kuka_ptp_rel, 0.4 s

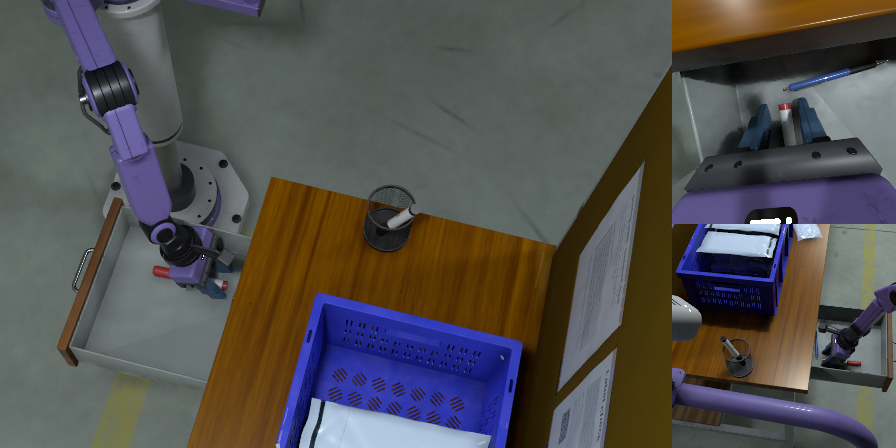R joints 15 -53 68 94 83 19 46, 428 294 757, -2 41 -91, 100 4 0, 39. Camera 1016 583 2430, -41 -6 -91, -24 97 4

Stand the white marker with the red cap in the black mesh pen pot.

PTP_REL {A1 -0.09, A2 0.05, A3 1.64, A4 -1.40, A5 0.52, A6 0.03, A7 -0.49}
GRIP(0.0)
